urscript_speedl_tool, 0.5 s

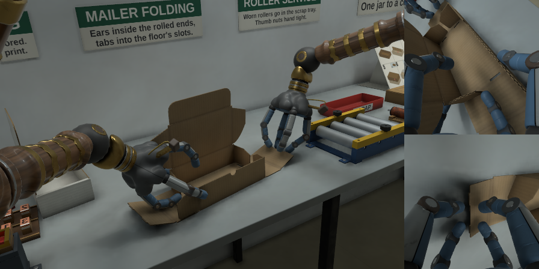R 217 446 961, -35 90 -26, -93 -31 18, 43, tips 0 -31 179, 31 0 179, 0 31 179, -31 0 179. L -80 431 738, 61 65 46, 61 0 -79, 128, tips 0 74 179, 56 0 178, 2 -74 179, -40 0 176. Base. Camera 1283, -3 38 93, 100 8 0

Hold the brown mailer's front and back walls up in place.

speedl(in_tool([0.000, 0.000, 0.000, 0.00, 0.00, 0.00]), a=5) # right
rq_move(199) # right
set_thumb([0.000, 0.000, 0.000]) # right
set_index([0.000, 0.000, 0.000]) # right
set_middle([0.000, 0.000, 0.000]) # right
set_ring([0.000, 0.000, 0.000]) # right
speedl(in_tool([-0.004, 0.001, 0.003, 0.00, 0.00, 0.00]), a=5) # left
rq_move(82) # left
set_thumb([0.000, 0.017, 0.000]) # left
set_index([0.012, 0.000, 0.000]) # left
set_middle([0.004, -0.024, 0.000]) # left
set_ring([-0.008, 0.002, 0.000]) # left
set_base([0.000, 0.000, 0.000])
